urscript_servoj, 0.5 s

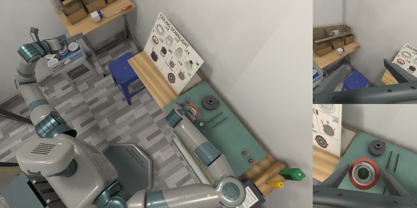R joints 101 40 -97 123 -115 81 83, 630 -150 122, 53 2 -85, 6 -100 1, 103. L joints -2 70 54 137 66 -99 -119, 458 576 312, 83 24 -51, 45 -82 34, 128. Torso joints 644. Base. Camera 312 -281 1141, 20 27 -94, 69 -72 -6
servoj([1.7662, 0.6932, -1.6881, 2.1534, -2.0052, 1.4144, 1.4523]) # right
rq_move(50) # right
servoj([-0.0265, 1.2299, 0.9511, 2.3902, 1.1498, -1.7314, -2.0768]) # left
rq_move(0) # left
set_torso([0.644])
set_base([0.000, 0.000, 0.0000])

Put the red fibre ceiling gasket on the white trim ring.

servoj([1.7595, 0.6920, -1.6919, 2.1540, -2.0155, 1.4087, 1.4563]) # right
rq_move(57) # right
set_base([0.000, 0.000, 0.0005])
